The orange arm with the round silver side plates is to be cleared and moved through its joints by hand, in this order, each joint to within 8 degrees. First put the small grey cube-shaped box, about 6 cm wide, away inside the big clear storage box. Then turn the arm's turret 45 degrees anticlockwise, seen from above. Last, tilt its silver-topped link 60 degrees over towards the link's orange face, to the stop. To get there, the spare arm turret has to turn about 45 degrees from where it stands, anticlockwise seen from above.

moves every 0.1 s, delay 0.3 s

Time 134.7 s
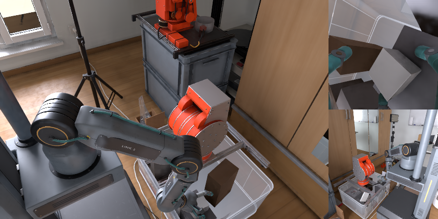C544 R544782386567568528437573474111t500437647i555532647m444532647e518661368

R486444503501498498500
R486440507502498497500
R487438512502497496500
R487437515502496496500
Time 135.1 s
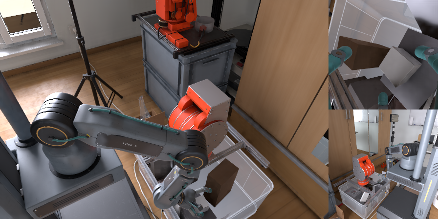C544 R541770385567568529437573473111t500437646i555532647m444532647e521652367

R488437517502495496500
R488437517503495495500
R488437518503495495500
R488438519503496495500
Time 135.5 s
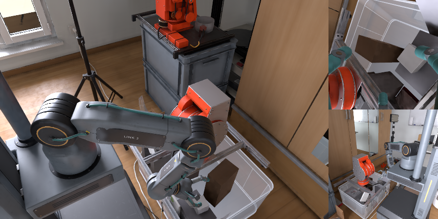C544 R536750388569565532441576473111t500437646i555532647m444532647e525637368

R490439522502496496500
R491442524502497496500
R494450527502497497500
R496459527
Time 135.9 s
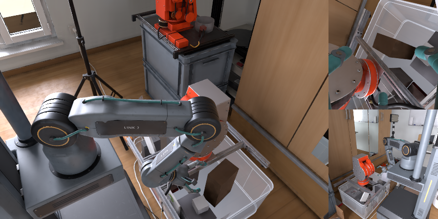C544 R532729394570561537446579472111t500437646i555532647m444532647e526622372

R498470523
R499479518
R499488510500500499500
hold
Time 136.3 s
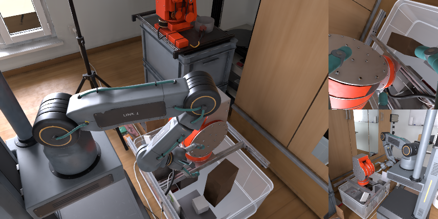C544 R530713401571558540449581471111t500437646i555532647m444532647e524607383

hold
hold
hold
R504500502
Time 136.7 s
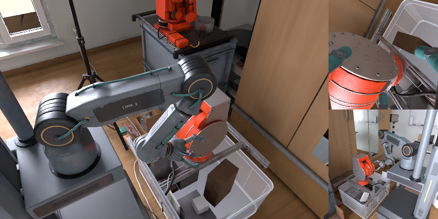C544 R530707407571558540450582471111t500437646i555532647m444532647e521601389

R509500504500499500500
R516500503500497500500
R520500499500495500500
R526500495500493500500
R532500493500491500500
